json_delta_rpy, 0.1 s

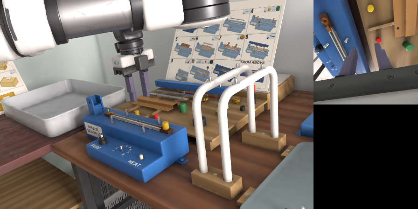R 682 74 87, 0 0 -100, 99 -16 0, 37. Base. Camera 113 -473 328, 71 62 -33, 60 -78 -15

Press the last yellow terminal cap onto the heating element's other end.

{"arm": {"position": {"x": 9.8, "y": 16.7, "z": -6.2}}}
